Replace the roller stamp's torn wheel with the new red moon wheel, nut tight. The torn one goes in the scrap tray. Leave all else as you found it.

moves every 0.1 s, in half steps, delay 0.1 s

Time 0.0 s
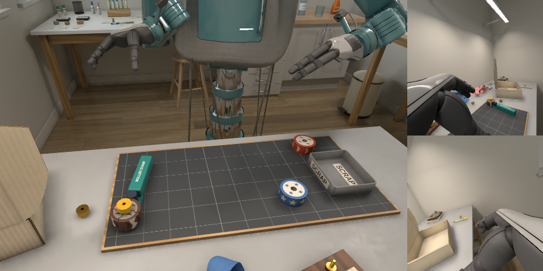C535 R445559412480553418403500523096t515488623i521606624m504606625e455566506 L554556392425566505539539583096t515512623i521394624m504394625e640541468

hold
B501497500
B505490500
B510480500
B515470500
B519461500
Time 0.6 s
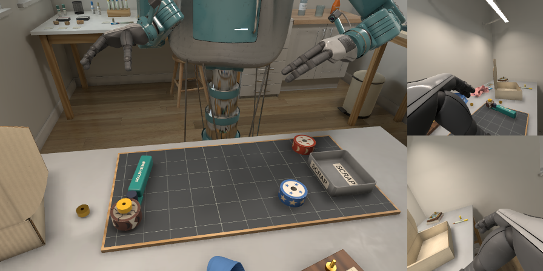C535 R439559410480553417403500523096t515488623i521606624m504606625e450566504 L548556390425566505539539583096t515512623i521394624m504394625e636541467

B522454500
B525448500
B527444500
B528442500
B529441500
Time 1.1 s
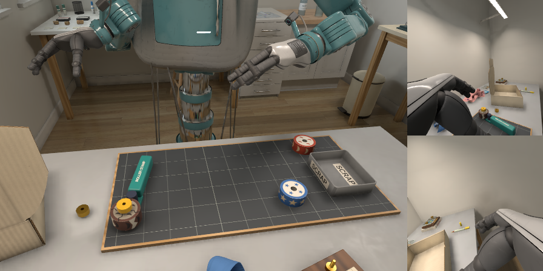C535 R410559400480553418403500523096t515488623i521606624m504606625e423566496 L519556380425566505539539583096t515512623i521394624m504394625e608541458

B528442500
B527445500
B525450500
B522455500
B518462501
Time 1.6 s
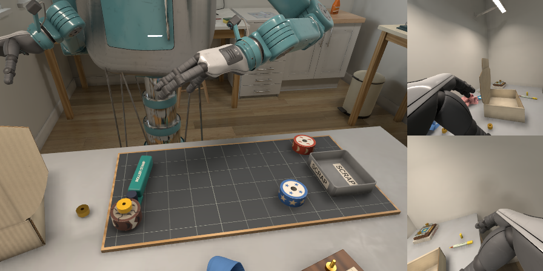C535 R377559390480553418403500523096t515488623i521606624m504606625e390566485 L486556369425566505539538583096t515512623i521394624m504394625e575541447

B514471501
B509481500
B505490499
hold
hold
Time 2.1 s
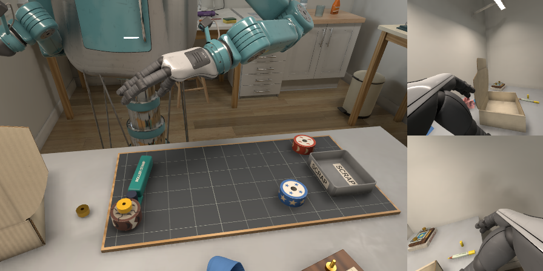C535 R365559386481553417403500523096t515488623i521606624m504606625e375566480 L474556365425566505539538583096t515512623i521394624m504394625e560541442

hold
hold
hold
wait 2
Li501500500m501500500
Li502500500m502500500
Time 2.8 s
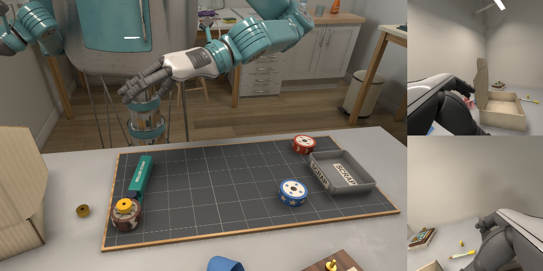C535 R365559386480553417403500523096t515488623i521606624m504606625e375566480 L474556366425566505539539583096t515512623i522395624m505394625e560541442

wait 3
Li501500500
hold
R502498499499498502500t500503501i500497501m500497500 Lt500497501i501506501m500503500
R514494489502486507500t500508501i500492501m500491500 L499500496497506497500t500492501i500512501m500509500
R528486477502472513500t500512501i500489501m500488500 L497500491495512494500t500489501i500514501m500512500
R546476459504454522500t500512500i500488500m500488500 L494500484492518493500t500489501i500512500m500512500
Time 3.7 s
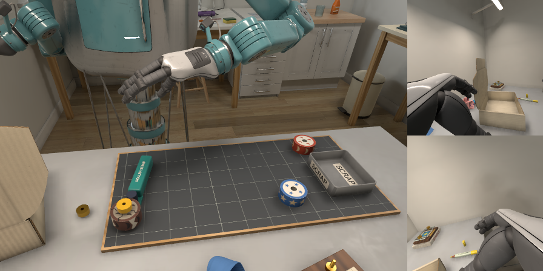C535 R367558384484553417401496516093t515493624i521600626m504601625e374566480 L474556365426567506542539582091t515507624i524403626m506399625e560541441

R562470447505440531500t500511500i500489500m500488500e443492468 L494498479488526490500t500489500i500511500m500512500
R572468446506434535500t500512500i500489500m500488500e433488459 L491500474485534487500t500489500i500511500m500512500
R579470453506432537500t500513500i500488500m500488500e432484455 L490500470481538486500t500489500i500511500m500512500
R583476460504432541500t500506500i500497500m500499500e435480453 L489500467479540485500t500489500i500510500m501512500
R586480469504432543500t501521498i500487499m500494499e440478449 L489502467482540484500t500490500i500505500m501505500
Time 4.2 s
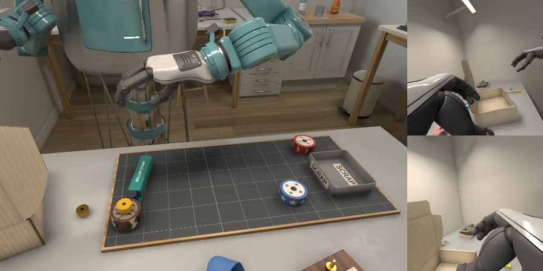C535 R386551371514557419413468463056t515511624i521582626m504583625e360563471 L472556359437576516567543561056t515491625i524421626m506418625e555543428

R588486476501434544500t500502500i500497500m500496500e445474446 L488504469482540482500t500492500i500504500m500505500
R591492481501434546500t500510499i500491499m500494499e451472441 L488506469480540484500t500497500m500503500
R591500488498434548500t499494500i500502500m500498500e456470439 L488506469480540484500t500501500i500501500m500501500
R592506494498436548500t500496500i500502500e463468435 L488508469482540484500t500492499i499505499m500505499
R590514498496436547500e471466431 L488510469482540484500t500498500i500500499m500501500
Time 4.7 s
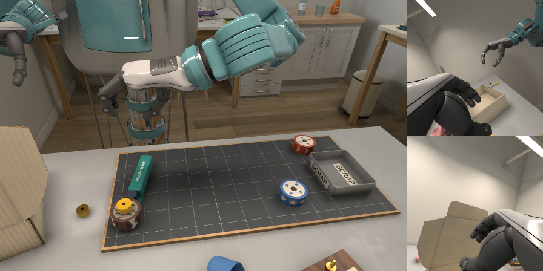C535 R410549366531568434468442425042t515520624i521575625m504578625e347557457 L470558351456587522589539523043t515483625i524426626m507424625e544540408

R592520500496436549500e478464427 L488512471480538484500t500492499i500503499m500504499
R592528500494438548500e489462419 L488514471480538484500t500502500i500497500m500499500
R592534500493438550500 L488514471480540484500i500498501
R590540500495438551500 L488516471480540484500
R590544498495438551500 L488518471480540484500
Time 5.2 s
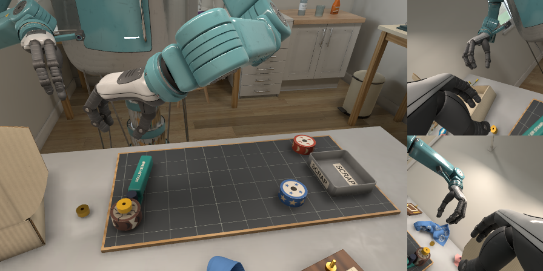C535 R435556367529580448538440429047t515516624i521578625m504578625e343548437 L467562343476596518595527483039t515480624i524426625m507426625e530533392

R589548495495438551500 L489520474482540484500
R587548495495440553500 L489520474482538484500
R583546494497442553500e569412387 L490518476483534487500
R577544494499444554500 L492516479485530487500
R562536494498452549500 L492514483486524490500
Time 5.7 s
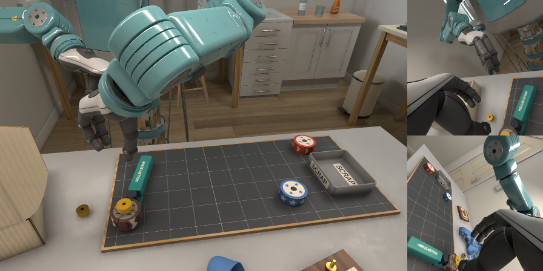C535 R457569365514589457590471467047t515516624i521578625m504578625e354532409 L465567336494600507585509448040t515480624i524425626m506426625e515523382

R547528495498460543500 L493512488490518493500
R530518496499472531500 L496508493493512494500
R519510499501484519500 L498504493495508496500
R508504500500492508500
hold
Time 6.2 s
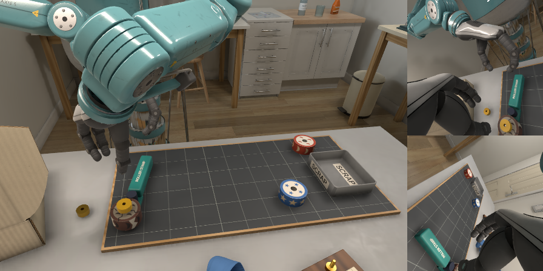C535 R466575364498591458600499494047t515516624i521578625m504578625e372514395 L464570333500600500578500437040t515481624i524425626m506426625e507519379

R500500500500500500500
hold
R502502501 L500502500
R500512500e499532504 L500514500e494518500
R500530500502500501500e495568509 L500532500e491544502
R498546499e496592513 L500548500502502499500e491562502
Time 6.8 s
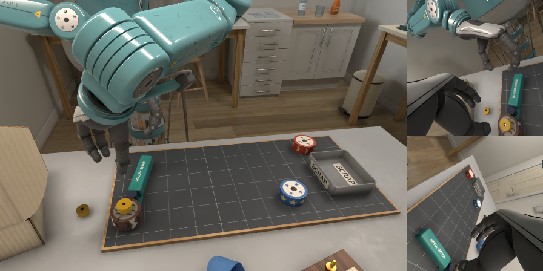C535 R466576364498590457600500495047t515516624i521578625m504578625e373516395 L464571333500600500578500437040t515481624i524425626m506426625e507520379

R501552498e497596512 L498552499e494566498
R500552500e499592510 L498552499500500500500e498568499
R500544500e499582510 L500544500e502566501
R500534500e500576508 L500534500e502562499
R502522501e502566507 L500520500e505554497
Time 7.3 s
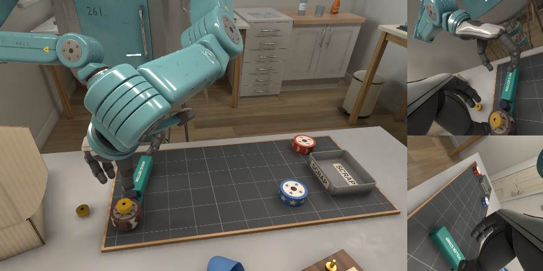C535 R466589364498591459600500495047t515516624i521578625m504578625e372540398 L464584333500600501577501437040t515481624i524425626m506426625e506537379

R500508500e502540507 Le502528499
hold
hold
hold
L500502500
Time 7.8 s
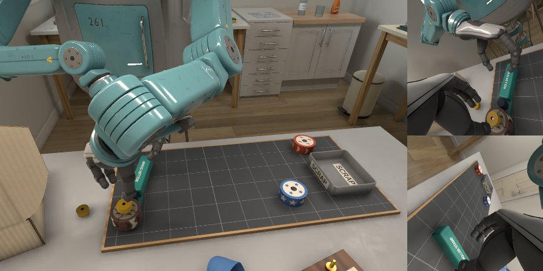C535 R466591364498591458600500495047t515516624i521578625m504578625e373549399 L464586333500600500577500437040t515481624i524425626m506426625e506544379

R502508501 L500502500500502500500
R505518504498500499500 L502506501498504499500
R508528502 L504512501498508499500
R506532502 L504516501500510500500e501492496
R502532501 L504518501500510500500e502488494
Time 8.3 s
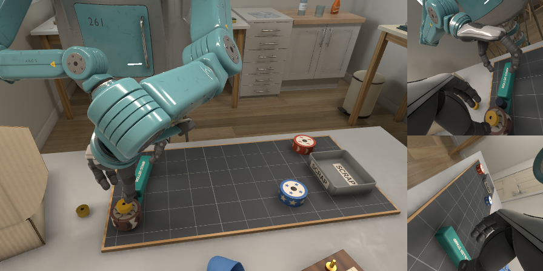C535 R467595365498591458600500495047t515516624i521578625m504578625e373551400 L464588333500600500575500434040t515481624i524425626m506426625e506544379

R500530500 L504518499500508500500e501492496
R500530500t500505500i500495500m500496500 L502520501e499496498
R500526500 L500520500
R500518500m500496500 L500520500
Rt500504500i500495500m500496500 L500522500
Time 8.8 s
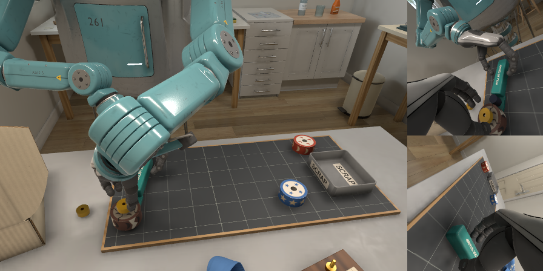C535 R467603365498590457600500495041t515519624i521575625m504576625e374554402 L465592333500600500572500430040t515481624i524425626m506426625e506542378

R500502500t500503500i500496500m500496500 L500520500e502498499
Rt500503500i500496500m500496500 L500518500e502498499
Rt500503500i500495500m500496500 L502512501
Rt500503500m500496500
Rt500503500i500495500m500496500
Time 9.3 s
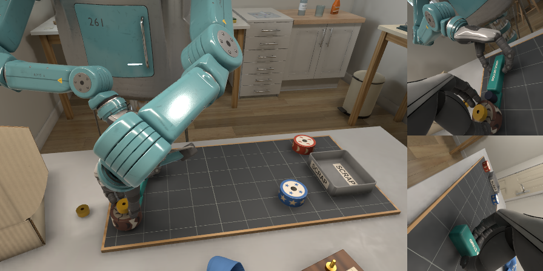C535 R467604365498591458600500495031t516523624i521569625m504570625e374555403 L465597333500600500572500430040t515481624i524425626m506426625e505543378

Rt499503500i500501500m500496500
Rt499504500i500501500m500496500
Rt500499500m500496500
Rt501514496i500489497m500496498
R500504500t503531488i499477492m500490496
R500510500t506545477i499469486m500485493
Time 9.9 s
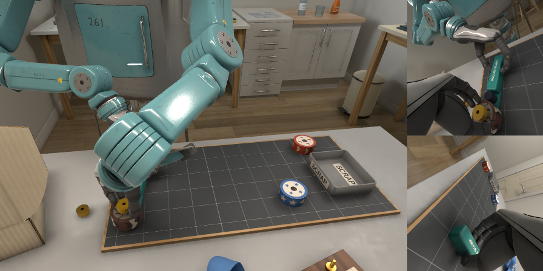C535 R467604365498590458600500495025t515526624i521566625m504566625e374555403 L465597334500600500572500430040t515481624i524425626m506426625e505543378

R500514500
R498518499t506544478i499471487
R498520499 L501502498
hold
hold
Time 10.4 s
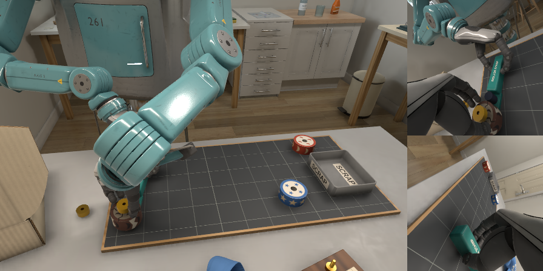C535 R467604365499590457600499495021t514528624i521564625m503565624e374555403 L465597334500600500572500430040t515481624i524425626m506426625e505543378

hold
R498522499 L501500496t500495500i500506500m500504501
R498524499 L502500494t500489500i500511500m500510500
R498526499 Lt500488500i500513500m500512500
L501502496t500489500i500506500m500512500
R498528499 Lt500502500i500504500m500505500
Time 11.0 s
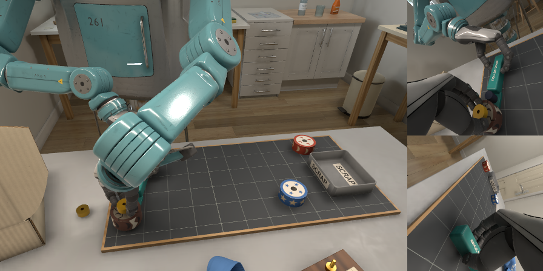C535 R467604365499590456600499494021t514528624i521564625m503564624e374555403 L465597333500600500572500430022t515472625i524435626m507435625e505542378

R498528499503500503500 Lt500494498i499505498m500502498
Lt502480493i498512496m499508495
L503504497500496500500t503466487i497517494m499513493
L503502497500476500500t504465485i497518493m499515493
L501500496500456500500t503466485i497519493m499516493
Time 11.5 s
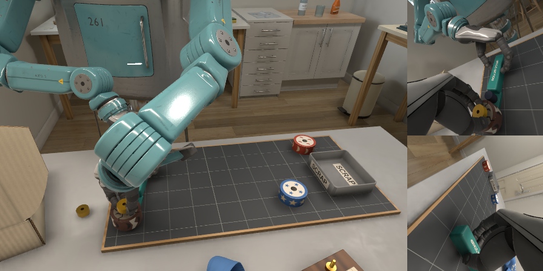C535 R467604365498590457600499494021t514528624i521563625m503564624e375555403 L465597333500600500574500432018t516470624i523437625m506437625e505542378

L501500496500446500500
L499500496499442502500t506467485
L500500494499440502500m499518492
L500500494499440502500
L498500493499442502500t513468486i497516494
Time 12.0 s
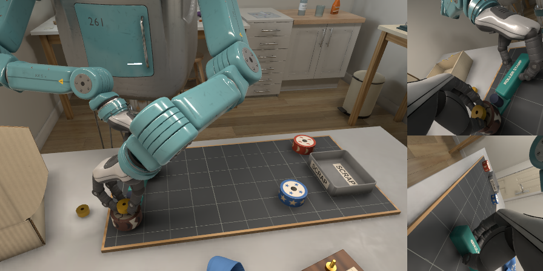C535 R467604365498590456600499494021t514528624i521563625m503564624e375555403 L465597334501600500597500475016t507469623i524439625m505436625e518553386

L498500491498442501500
L500500492498440499500t516468486
L500500492500444500500
L500500494499464502500
L499500496499486502500i495518493m501515493
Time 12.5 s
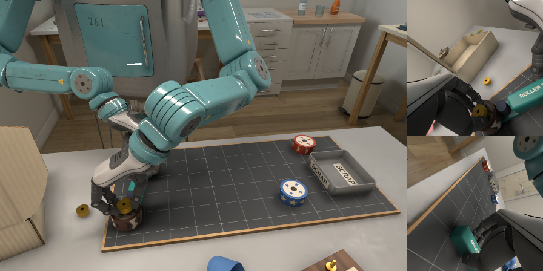C535 R467604365498590457600499494021t514528624i521563625m503564624e375555403 L465597333500600500597500524016t515470624i525438626m504438625e526560395

hold
Lt505468486m501513494
L501502498500492500500t504470487i497518493m500512494
L500502500500454500500t502476492i498515495m501509496
L500502500501412498500t501480494i498513496m501507497
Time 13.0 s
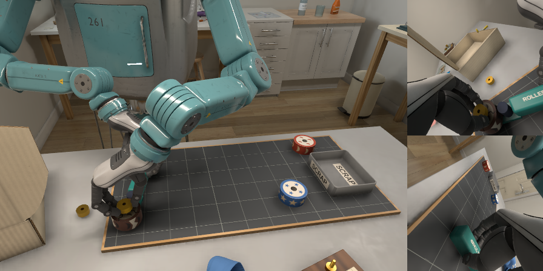C535 R467604365498590457600499494021t514528624i521563625m503564624e375555403 L465597333500600500594500533017t518470624i524437626m505439625e526561396

L500502500500392500500t501483495i497511496m501505497
L499504498499386502500t502486496i497510497m500505498
L501504498499384502500t502487496i498508497m500504498
L501502498500384500500t503484495i498509497m500506498
L501502498501384498500t503478493i498512496m500508497e416516500
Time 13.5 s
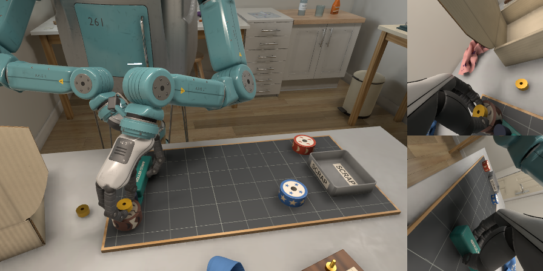C535 R467604365498590456600499494021t514528624i521563625m503564624e375555403 L465597333500600500525500597019t516471624i524438626m506437625e521571407

L501504498501384498500t503482494i498510497m500507497e426494476
L501502496498384499500t501494499i499503499m500502499
L501502496498392499500t501501500i500499500m500499500
L501502498501430498500t501501500i500498500m500498500
L501502498501480498500t501502500i500497500m500498500
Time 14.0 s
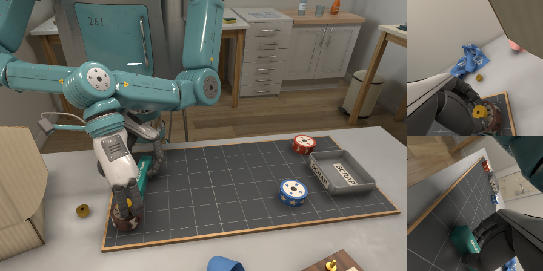C535 R467604365498590456600499494021t514528624i521563625m503564624e375555403 L465597333499600499433500574021t515473624i524437626m505436625e498572404

L502502499501542498500t501502500i500497500m500498500e544506505
L502502501501594498500t500505500i500493500m500495500
L502504501501618498500t500504500m501495500
L500502500502622501500t499502500i500496500e617488506
L501502498502624501500
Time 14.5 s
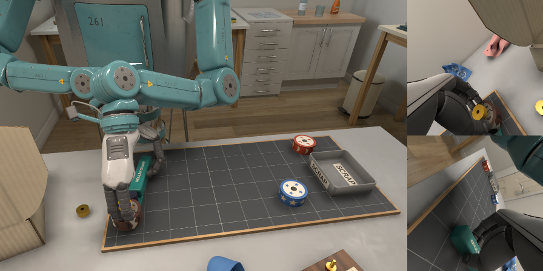C535 R467604365498590456600499494021t514528624i521563625m503564624e375555403 L465597333501600500488501599032t516477624i524430626m506430625e510572406

L502500499502624501500
L502500499501622502500
L503500497501618502500
L504502495501616502500
L502500494501616502500
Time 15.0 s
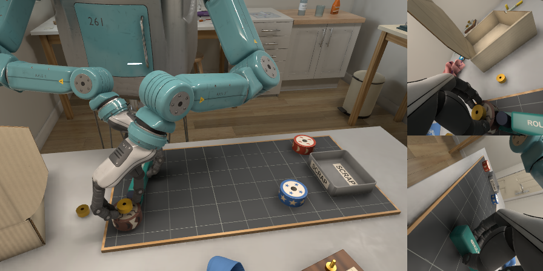C535 R467604365498590456600499494021t514528624i521563625m503564624e375555403 L465597334502600500583499556033t515477624i524429626m506429625e532561400

L501500496501620502500
L501500498501622502500t500497500i499502500m500501500
L501500498500618500500t500494500i499506500m500505500
L499500498500614500500t500494500
L501500498500586500500t500495500i500506500m500505500
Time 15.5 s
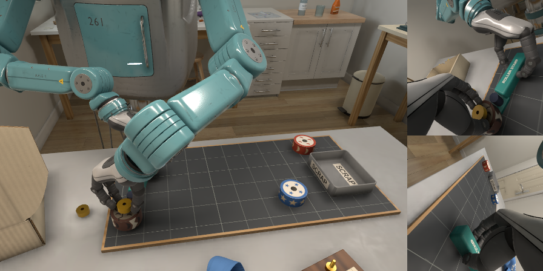C535 R467604365498590456600499494021t514528624i521563625m503564624e375555403 L465597334500600499588499453027t515474625i524433626m506432625e519548383

L501500498500544500500t500501500i500505500m500505500
L501502498501514498500t500499499i500502499m500502500
L501504496501500498500t500488497i499505499m500503499
L501504496500470500500t501477493i499508497m500506497
L503504497498430499500t502472490i498511496m500510495
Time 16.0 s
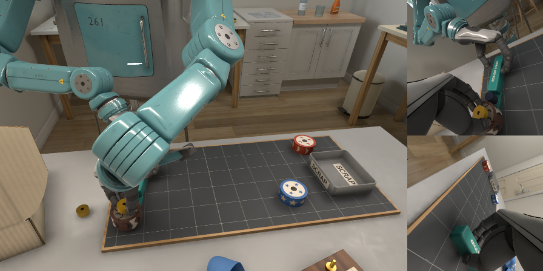C535 R467604365499590456600499494021t514528624i521563625m503564624e375555403 L465597333500600500573500431021t516473624i524437625m506436625e506540377

L502502499500400500500i498512496
L501502498500386500500i498513496m499510496
L501502498499380502500t504475491
L501502498499380502500
L501502498499382502500
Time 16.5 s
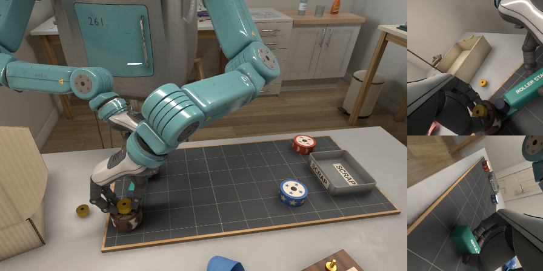C535 R467604365498590456600499494021t514528624i521563625m503564624e375555403 L465597333501600499598499520018t514470624i524437625m506437624e528554391

L499502498501384502500
L499502498501384502500e473550540
L499502498500380500500
L501502498500376500500
L501502498500376500500
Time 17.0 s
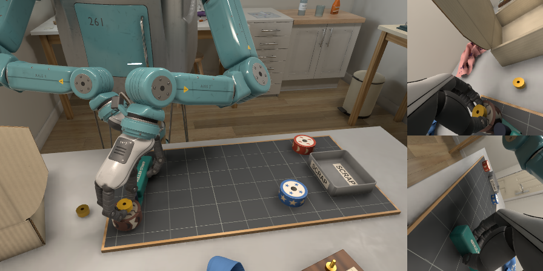C535 R467604365498590457600499494021t514528624i521563625m503564624e375555403 L465597334500600500530500595018t514470624i524437625m505437624e527566403

L501502498500376500500t503483495i498510497m500508497
L501502498501376498500t501495499i499503499m500502499
L501502498501388498500t500501500i500499500m500499500
L500502500502432499500t500501500i500498500m500498500
L500502500502474499500t500501500i500498500m500498500
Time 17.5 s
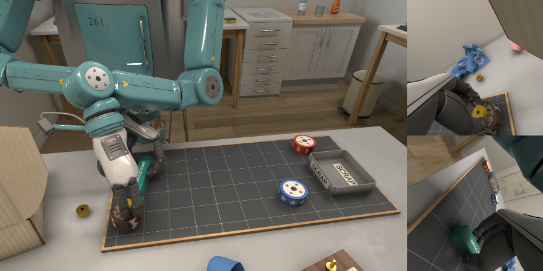C535 R467604365499590457600499494021t514528624i521563625m503564624e375555403 L465597333499600499432501574021t514472624i524436626m505435625e499571403

Lt500502500i500498500m500498500
Lt501504500i500495500m500496500
Lt501504500
Li499497500m501497500
L501504498
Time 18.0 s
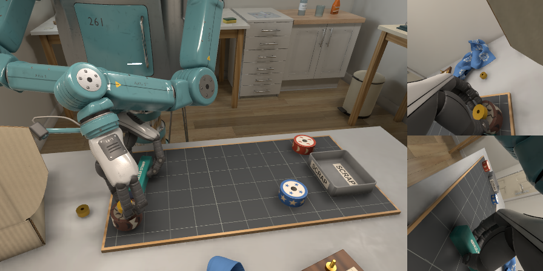C535 R467604365499590456600499494021t514528624i521563625m503564624e375555403 L465597333500600499429500570030t515476624i525430626m505431625e496570402

L501506496
hold
hold
L501500498500508500500e513498498
L501500498500550500500e555506506
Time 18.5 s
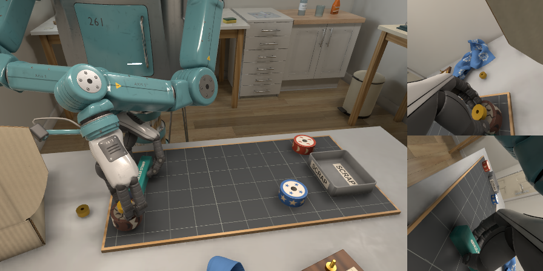C535 R467604365499590456600499494021t514528624i521563625m503564624e375555403 L465598333500600500429500571032t515477624i524430626m506430625e496570402

L503500497500594500500
L502502499502618501500
L502502499502624501500
L501500498500624500500e612468496
L502500499500622500500
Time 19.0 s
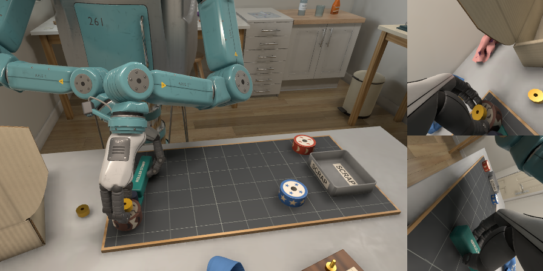C535 R467604365499590456600499494021t514528624i521563625m503564624e375555403 L465597333501600500511500599032t515477624i524430626m506430625e517570404

L502500499501620502500
L501500496501618502500
L502500494501618502500
L504500495501618502500
L501500496501618502500
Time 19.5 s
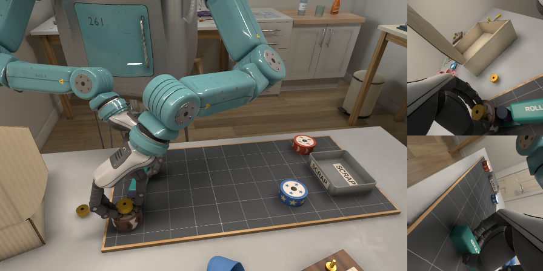C535 R467604365498590456600499494021t514528624i521563625m503564624e375555403 L465598333502600500593498536032t515477624i524430626m506430625e533557396

L499500498501620502500t500498500i500502500m500501501
L499500498499618502500t500495500i500506500m500504501
L501500496500614500500
L501500498500586500500t500495500i500506500m500506500
L501498498500546500500t500501500i500502500m500503500
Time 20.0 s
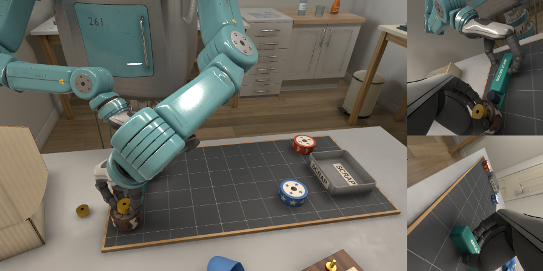C535 R467604365498590456600499494021t514528624i521563625m503564624e375555403 L465597333500600500578500438024t515473624i524435626m506433626e513544379

L502502499t501491498i499505499m500505498
L501502498501500498500t502481494i499509497m500508496
L501504496501470498500t502474491i498512495m499510495
L501504498501428498500
L502502499500400500500t503475491i498513495m499510496
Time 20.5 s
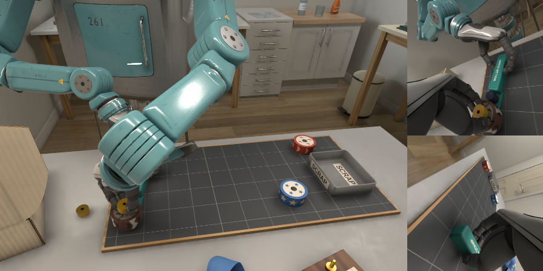C535 R467604365499590457600499494021t514528624i521563625m503564624e375555403 L465597333501600500580499440019t515471624i524437625m506438624e509541378

L502502499499386502500
L501502498499380502500
L500502500499380502500i498513496e561548568
L500502500499382502500e526554566
L501502498499382502500
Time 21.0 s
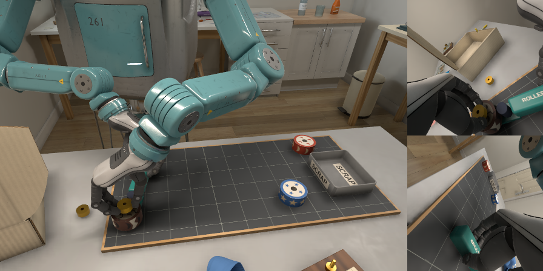C535 R467604365499590457600499494021t514528624i521563625m503564624e375555403 L465597333501600500592499539018t513470624i524437625m506438624e531556394

L501502498499382502500
L499502498498380499500e442554533
L499502498498378499500
L501502498500376500500
L501504498500376500500t504483495i499510497m500507497e392516493
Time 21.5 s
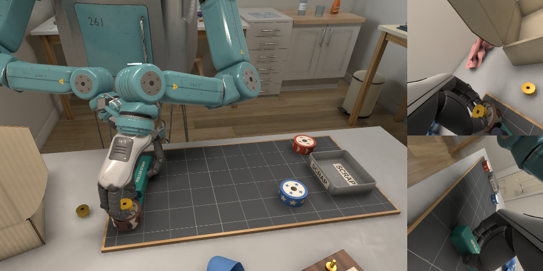C535 R467604365498590456600499494021t514528624i521563625m503564624e375555403 L465597333500600500508500600018t514470624i524437625m506437624e522569405

L501502496501376498500t501495499i500503499m500502499
L499502498501388498500t500501500i500499500m500499500
L498502499501430498500t500501500i499498500m500498500
L500502500501484498500t500501500i499497500m500498500
R496530499 L501502498501548498500t501502500i500498500m500498500e551506503
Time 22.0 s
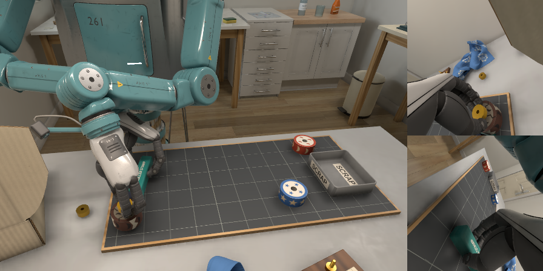C535 R467604365499590457600499494021t514528624i521563625m503564624e375555403 L465597333499600499430500571022t513472624i524435625m506435625e497570402

L501502496501598498500t501504500i500496500m500496500
L502502499501620498500t501504500m500495500
L501504498501624498500t501503500i500497500
L501502498502624501500
L501502498502622501500
